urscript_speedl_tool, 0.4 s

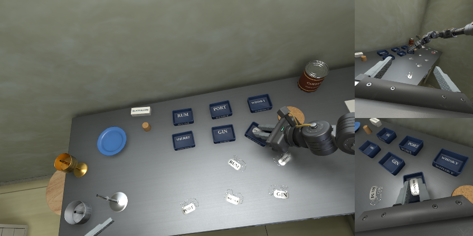R 163 773 319, -57 70 44, 61 0 79, 21. L -243 609 -23, 77 12 62, 63 1 -78, 110. Camera 814, -15 88 45, 99 17 0

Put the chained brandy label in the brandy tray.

speedl(in_tool([-0.026, 0.000, 0.025, 0.00, 0.00, 0.00]), a=5) # right
rq_move(217) # right
speedl(in_tool([0.000, 0.000, 0.000, 0.00, 0.00, 0.00]), a=5) # left
rq_move(0) # left
